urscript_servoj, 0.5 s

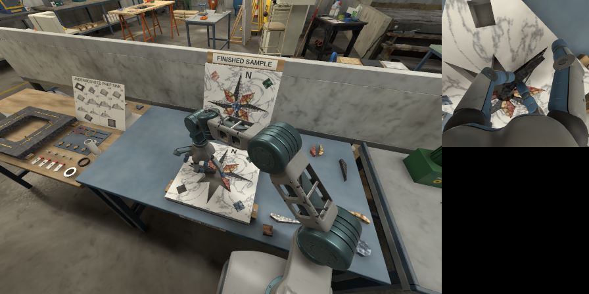R joints 11 -76 42 70 0 68 72, 430 402 66, 0 0 -100, 99 -13 0, 12, tips 0 -15 157, 98 0 156, 0 16 157, -97 0 156. Torso joints 562. Base. Camera 16 187 694, 65 21 -73, 30 -95 0
servoj([0.1948, -1.3188, 0.7372, 1.2259, -0.0038, 1.1817, 1.2587])
rq_move(237)
set_thumb([0.000, -0.015, 0.157])
set_index([0.098, 0.000, 0.156])
set_middle([0.000, 0.016, 0.157])
set_ring([-0.097, 0.000, 0.156])
set_torso([0.562])
set_base([0.000, 0.000, 0.0000])

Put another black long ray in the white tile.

servoj([0.1956, -1.3271, 0.7412, 1.2321, 0.0132, 1.1658, 1.2556])
rq_move(255)
set_thumb([0.000, -0.006, 0.152])
set_index([0.097, 0.000, 0.156])
set_middle([0.000, 0.002, 0.149])
set_base([0.000, 0.000, -0.0004])
